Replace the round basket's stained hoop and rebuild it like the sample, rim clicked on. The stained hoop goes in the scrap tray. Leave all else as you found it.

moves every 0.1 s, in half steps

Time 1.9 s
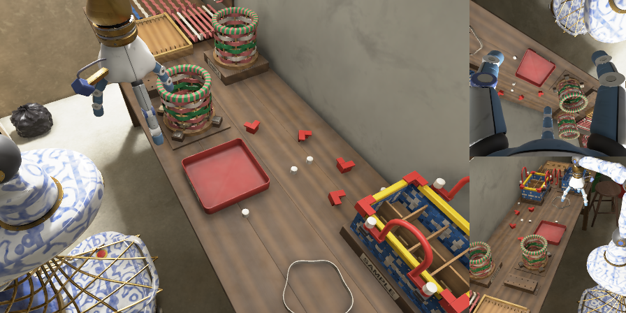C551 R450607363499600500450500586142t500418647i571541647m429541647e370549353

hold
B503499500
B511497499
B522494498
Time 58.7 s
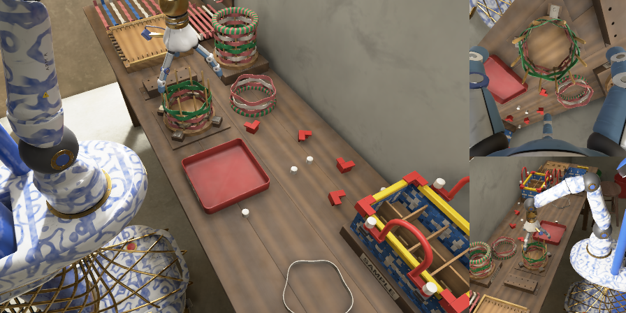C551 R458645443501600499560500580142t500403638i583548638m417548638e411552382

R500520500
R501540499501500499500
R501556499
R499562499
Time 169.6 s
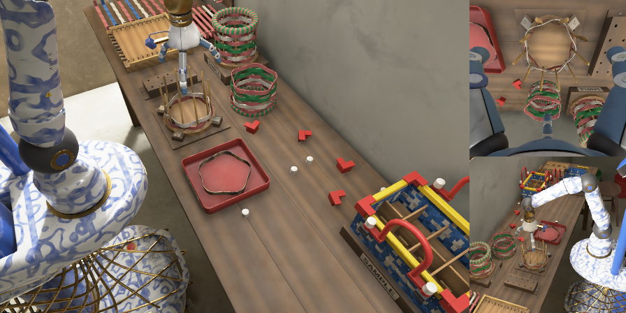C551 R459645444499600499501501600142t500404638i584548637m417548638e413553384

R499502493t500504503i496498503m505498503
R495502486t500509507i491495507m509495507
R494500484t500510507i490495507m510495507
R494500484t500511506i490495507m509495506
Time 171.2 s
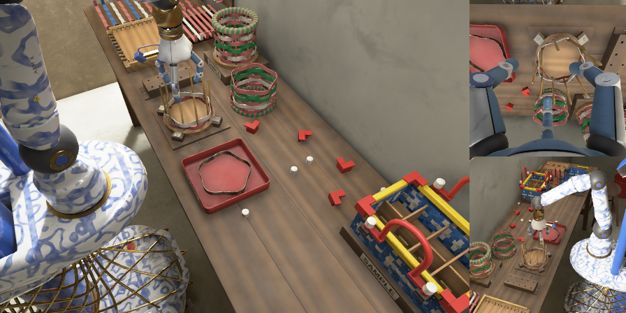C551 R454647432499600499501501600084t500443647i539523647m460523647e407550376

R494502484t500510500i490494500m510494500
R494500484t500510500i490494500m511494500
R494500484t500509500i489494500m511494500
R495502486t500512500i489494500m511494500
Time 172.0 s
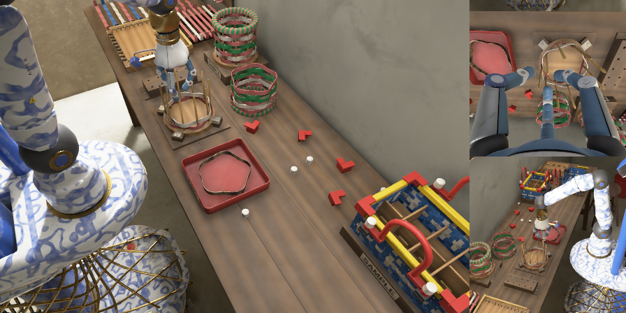C551 R453647428499600499502501600033t500467647i517510647m482510647e404550373

Rt500513500i495497500m505497500
Rt500513500
Rt500504498i493496497m507496497
Rt500514493i481489488m520488488
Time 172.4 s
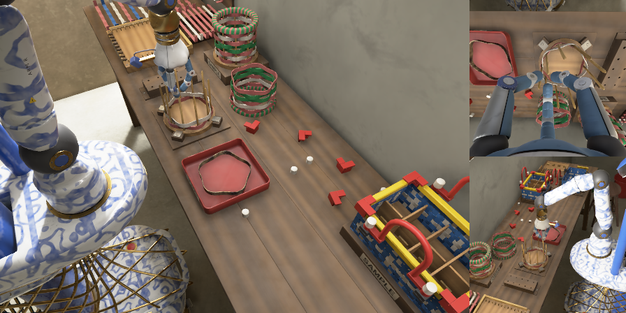C551 R453647428499600499501501600013t500482646i510506646m489507646e404550373

Rt500503500i501500500m500499500
Rt500509498i493496496m508495496
Rt500513494i484493489m516493489
Rt500497501i504503502m496503502
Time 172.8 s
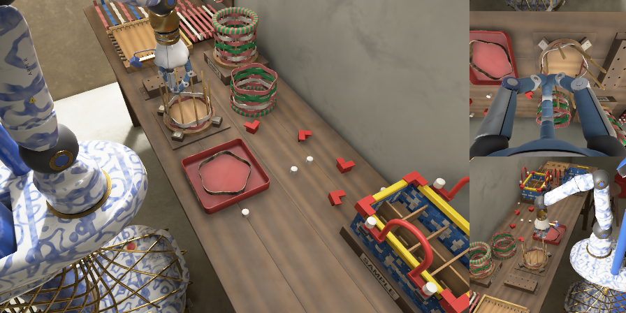C551 R453647428499600499501501600000t500491643i506502643m494502643e404550373

Rt500495503i507505504m493505504
hold
hold
hold
Rt500505500i496498500m505498500
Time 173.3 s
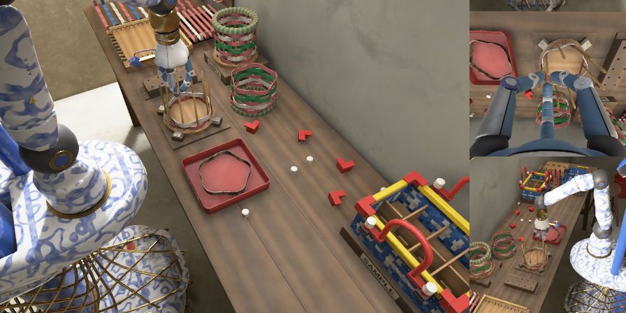C551 R453647428499600499501501600013t500485647i512507647m488507647e404550373

hold
Rt500505500i495497500
Rt500505500i495497500m505497500
Rt500505500i495497500m505497500
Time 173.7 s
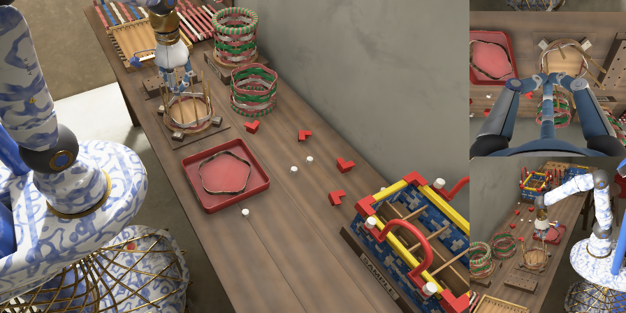C551 R453647428499600499501501600002t500491647i508504647m493504647e404550373

Ri497499500m502498500
Rt500505497i493496496m506496496
Rt500506497i493496496m507496496
Ri493496496
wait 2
R500510500
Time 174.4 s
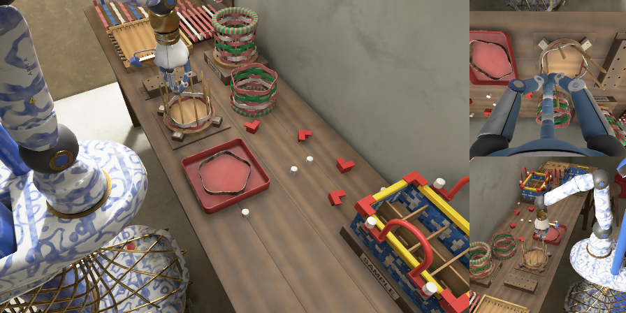C551 R453647428499600499501501600000t500493647i506504647m494504648e404550373

R499520499
R500520500
R500514500
R499508496
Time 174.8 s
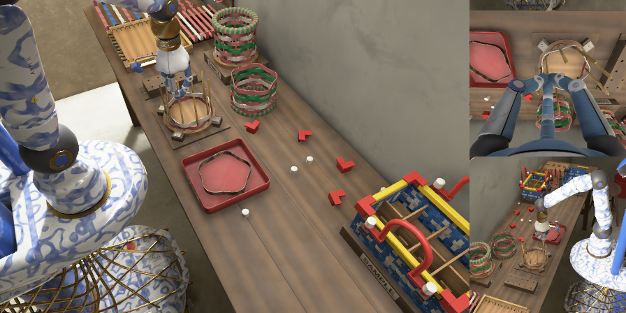C551 R453651427499600499501501600000t500495646i505503646m496503647e406550374

R499502493
R499502490t500505498i492496496m508496496
R500504492
R500508494
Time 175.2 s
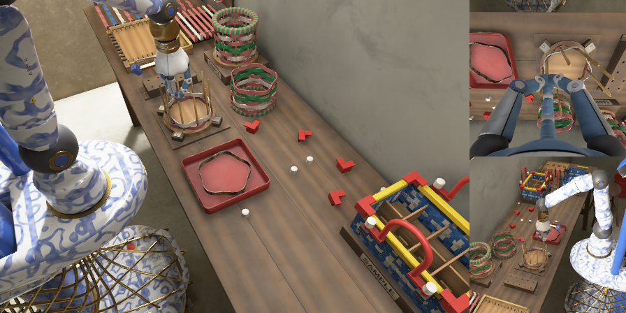C551 R453651426499600499501501600000t500495646i504503647m496502647e405550373

R500514497t500505497
R500518500
R500522500
hold
hold
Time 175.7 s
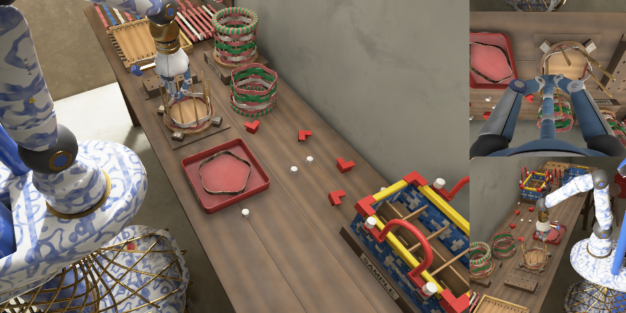C551 R453652426500600500502500600000t500496645i504503646m497503647e405550373

hold
R499512499
R499506499
R500498500
R500490500
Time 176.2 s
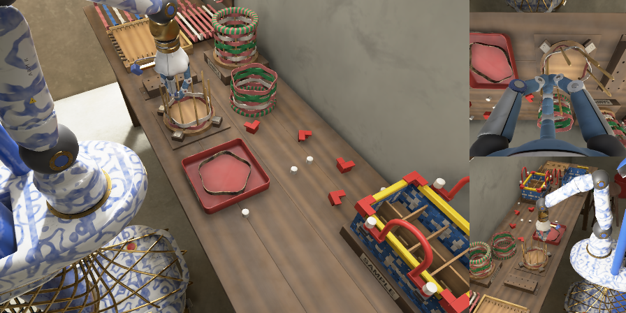C551 R453651426499600499502501600000t500495646i504504647m495503647e405550373

R500482497m508495495
R503474500t500504498i493495495m507496495
R512476508500496500500t500483506i513506503m488507503
R527482518500492500500t500443506i550528503m450529503
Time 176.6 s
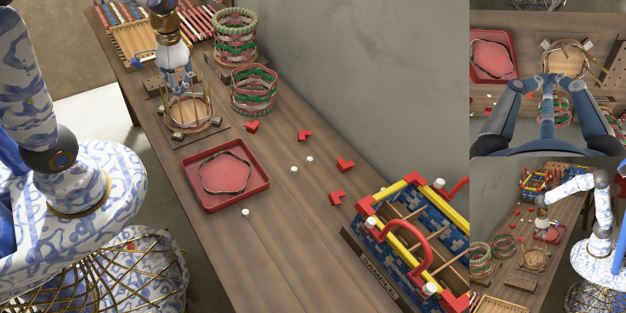C551 R454646427499600499499501600007t500487649i509506648m491506649e404549372

R551490535500488500500t500419495i570540494m430540494
R568496549500482500500t500429487i567538487m434538487
R576500555500478500500t500458485
R579500555501478499500
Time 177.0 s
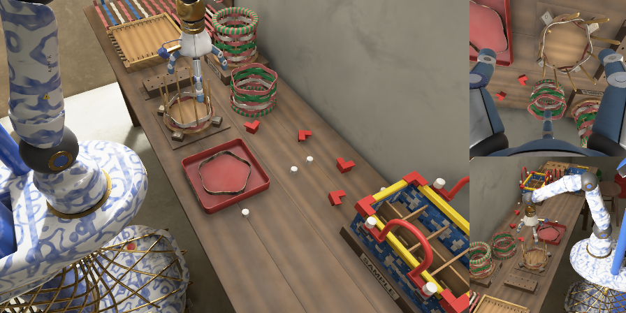C551 R469645438499600499485501599142t500408640i579546640m421545641e415553382

R581500557501478499500
R581500557501478499500t500497498
R581500557501478499500
R581500554501478499500t500500499
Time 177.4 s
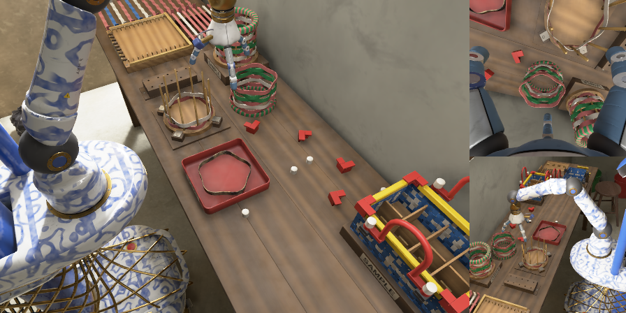C551 R487645450498600499469501595142t500403638i583548638m418547638e429562394

R582500555501478499500
R581504557501478499500
R574518552502480496500
R564532544502482496500
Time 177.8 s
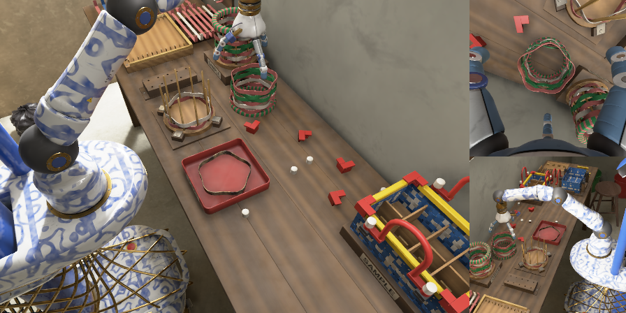C551 R504648462499600499454501589142t500404638i583548638m418548638e444579405

R541536530501490499500
R519536515501496499500
R504520504
R500506500
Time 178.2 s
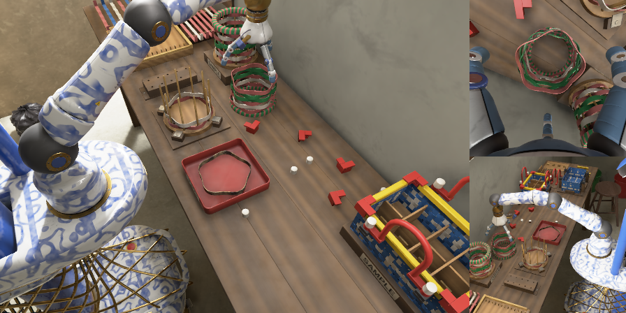C551 R508654465499600499451501587142t500404638i583548638m418548638e449588409

hold
hold
R500516500500502500500
R500534500
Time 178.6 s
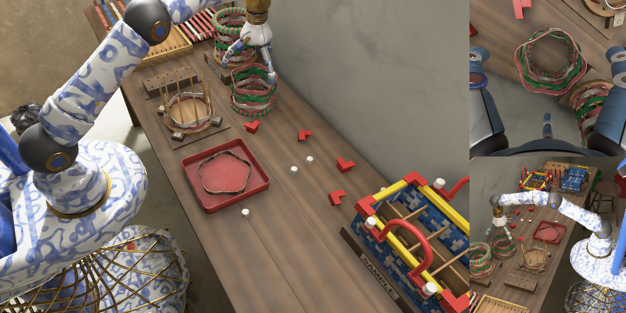C551 R508656465499600499452501588142t500404638i583548638m418548638e449588409

R500546500500502500500
R500548500
R500538500
R500524500
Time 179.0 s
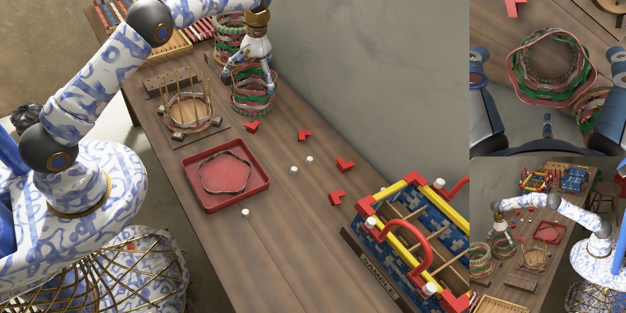C551 R508666465499600499452501588142t500404638i583548638m418548638e450589409

R500510500
R500504500
hold
Rt500504504i495498504m504498504
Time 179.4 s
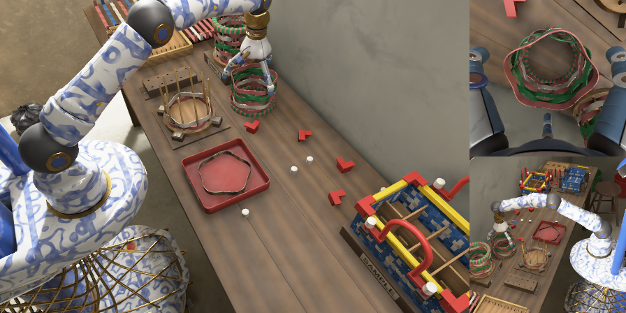C551 R508667465499600499452501588142t500404638i583548638m418548638e450590410

Rt500510507i490495507m509495507
Rt500511508i490494508m510494508
Rt500512506i489494506m512493506
Rt500510503i490494503m512493503
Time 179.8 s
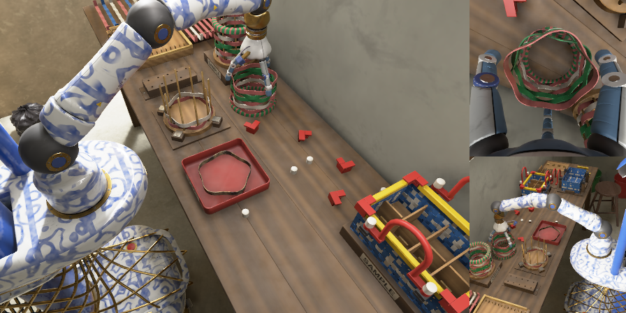C551 R508667465500600499452501588142t500417646i572542646m429541646e450590410

Rt500509501i489494502m511494501
Ri491494500m510494500
Rt500496499i494496503m505497503
Rt500505502i483490505m517491505
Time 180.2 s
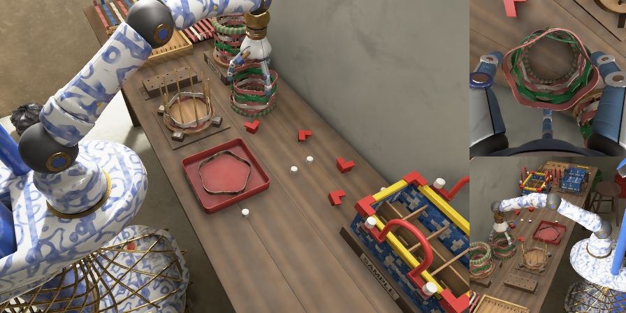C551 R508667465500600499452501588142t500419646i568538646m433537646e450590410

Rt500515505i472485507m527486506
Rt500519505i470485505m530485504
Rm529487504
Ri470486504
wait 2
R500484500
